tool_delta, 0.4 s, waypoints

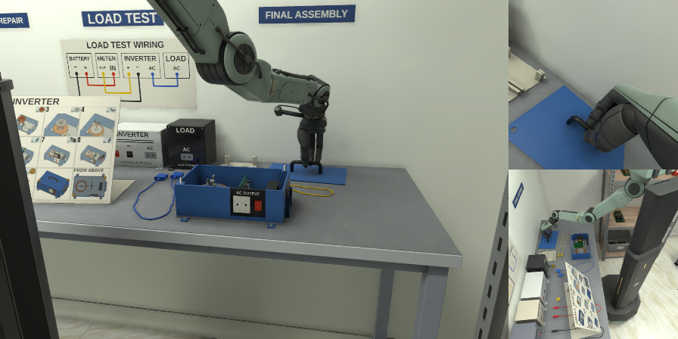R 163 338 1157, 0 100 0, 19 0 98, 6, tips 20 40 149, 27 66 150, 5 65 150, -16 63 146. Base. Camera 381, 0 30 95, 100 0 0

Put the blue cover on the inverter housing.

R507487488500500499494t502526491i499485494m500494497r501495498 B500500500
